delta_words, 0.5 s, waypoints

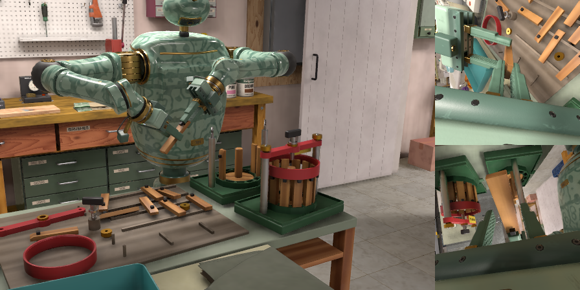R -124 325 1306, 57 61 56, -70 0 71, 42. L -87 295 1342, -54 65 -54, 46 76 46, 11. Base. Camera 570, 0 26 96, 100 -1 0

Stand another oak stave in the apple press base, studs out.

R left 30 up 4 near 13 tipnear 5 ccw 3 tipleft 1 L right 29 down 7 away 19 tipnear 12 cw 22 tipright 21 close 11 B500500500
